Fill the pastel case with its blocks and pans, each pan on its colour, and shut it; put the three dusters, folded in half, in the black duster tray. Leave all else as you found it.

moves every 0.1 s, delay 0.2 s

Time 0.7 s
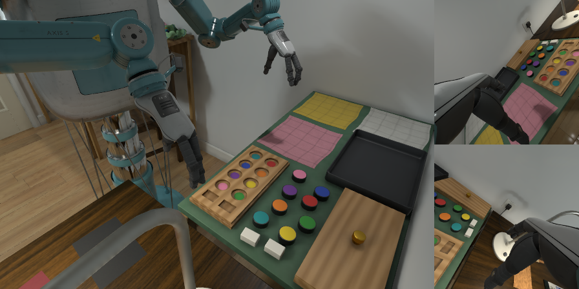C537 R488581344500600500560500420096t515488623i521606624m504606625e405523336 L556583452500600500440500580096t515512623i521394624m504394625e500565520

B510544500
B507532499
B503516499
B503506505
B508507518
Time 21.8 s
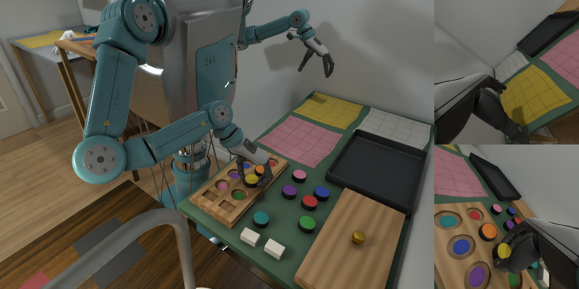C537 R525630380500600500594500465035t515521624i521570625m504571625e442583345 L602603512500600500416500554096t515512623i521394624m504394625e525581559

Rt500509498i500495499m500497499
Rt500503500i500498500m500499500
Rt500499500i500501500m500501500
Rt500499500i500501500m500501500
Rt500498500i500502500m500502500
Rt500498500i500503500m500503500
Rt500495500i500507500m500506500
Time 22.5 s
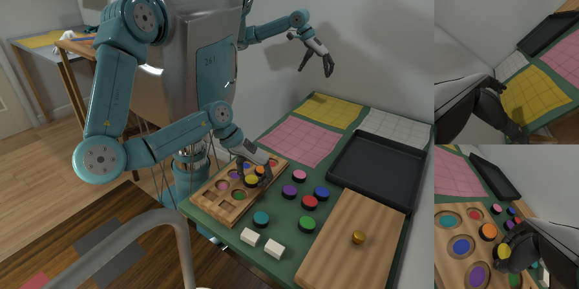C537 R525630380500600500594500465039t515518625i522572626m504572626e442583345 L602603512500600500416500554096t515512623i521394624m504394625e525581559

Rt500495500i500508500m500507500
hold
hold
hold
hold
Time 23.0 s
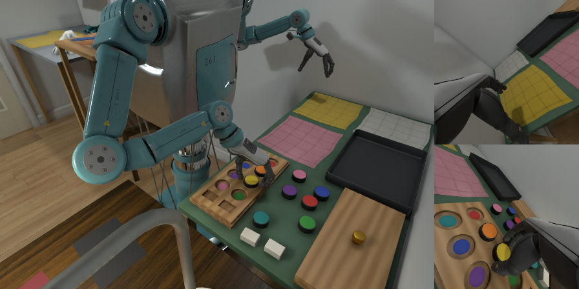C537 R525630380500600500594500465052t515513625i522580626m504580626e442583345 L602603512500600500416500554096t515512623i521394624m504394625e525581559

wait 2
R500497500
R500493500
R500487500
R501482500500498500500
R505480498500494500500
R511480497500490500500
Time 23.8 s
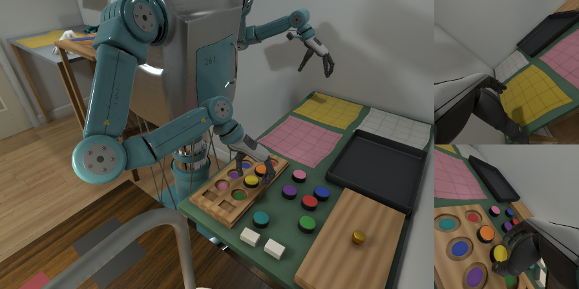C537 R525625380500600500594500466052t515513625i522580626m504580626e443582344 L602603512500600500416500554096t515512623i521394624m504394625e525581559

R516486496500487500500
R518493495500484500500
R519497494500484500500
R520499494500484500500
R520500495500484500500
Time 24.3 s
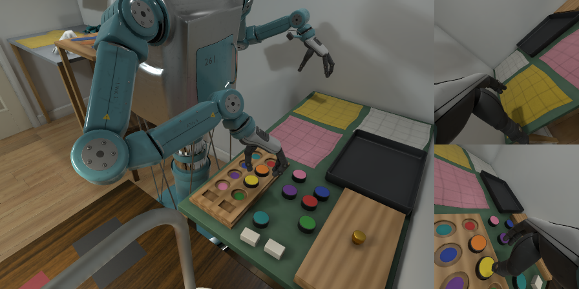C537 R533619377500600500600500490052t515513625i522580626m504580626e448576339 L602603512500600500416500554096t515512623i521394624m504394625e525581559

R520500495501483500500
R520500495501483500500
R520501495500484500500
R519503495500484500500
R519507495500485499500
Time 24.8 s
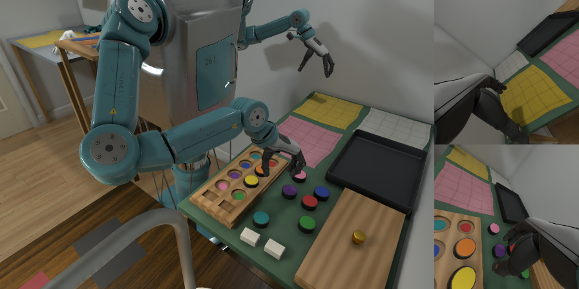C537 R543619375499600500598501521052t515513625i522580626m504580626e456573336 L602603512500600500416500554096t515512623i521394624m504394625e525581559

R515515495500489499500e513498500
R510521497500493500500
R505521498
R501519500
R499516500
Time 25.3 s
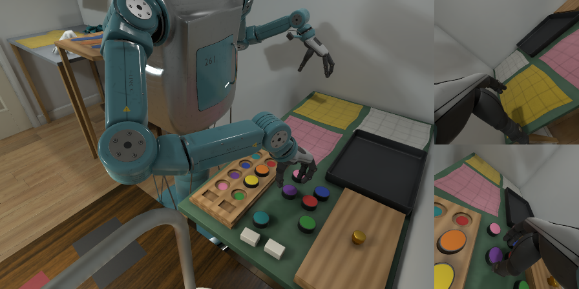C537 R550627373500600500593500538052t515513625i522580626m504580626e462573336 L602603512500600500416500554096t515512623i521394624m504394625e525581559

R499513500
R500510500
R500508500
hold
R500501500
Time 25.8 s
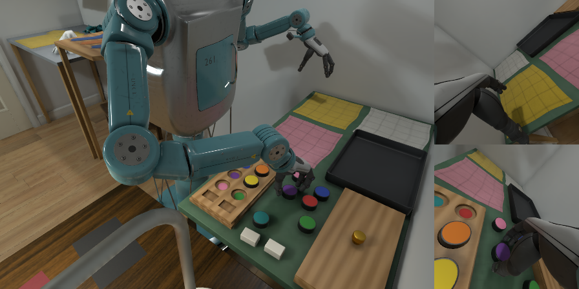C537 R550634373500600500593500538052t515513625i522580626m504580626e462575338 L602603512500600500416500554096t515512623i521394624m504394625e525581559

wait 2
Rt500507500i499495500m500494500
hold
Ri500495500m500494500
Rt500505500i500495500m500494500
Rt500504500i500494500m500494500
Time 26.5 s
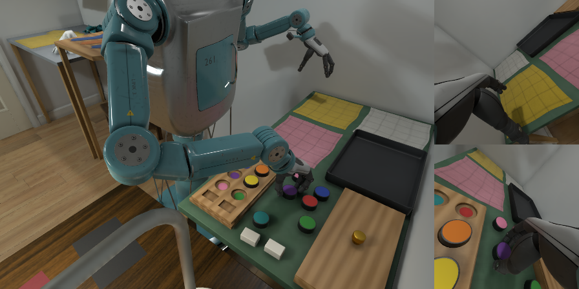C537 R550634373500600500593500538041t515519625i521576626m504575626e462575338 L602603512500600500416500554096t515512623i521394624m504394625e525581559

Rt500504500i500494500m500494500
Rt500501499i500499499m500499499
Rt500506499i500498499m500498499
Rt501511498i500496499m501498499
Rt501512498i500494499m501496499
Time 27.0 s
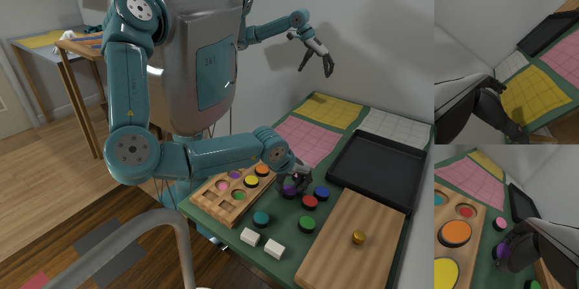C537 R550634373500600500593500538037t515520624i521572625m504571626e462575338 L602603512500600500416500554096t515512623i521394624m504394625e525581559

Ri500493499
Rm500495499
hold
hold
R500497500
R500493500
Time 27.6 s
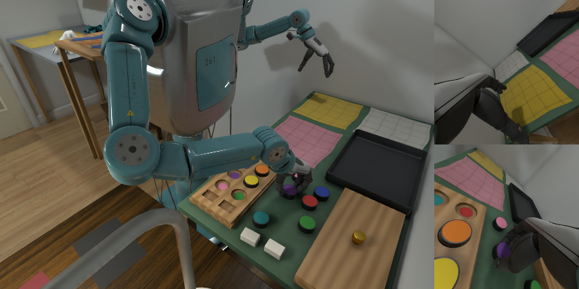C537 R550634373500600500593500538035t515521624i522571625m504571626e462575338 L602603512500600500416500554096t515512623i521394624m504394625e525581559

R500485500
R499479500
R495472502
R489470505
R476478510
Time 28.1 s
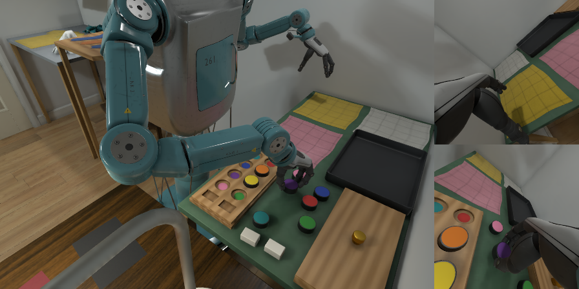C537 R549625373500600500593500538035t515521624i522571625m504571626e461572336 L602603512500600500416500554096t515512623i521394624m504394625e525581559

R465490515
R459497517
R458499518
R458500518
R458502517
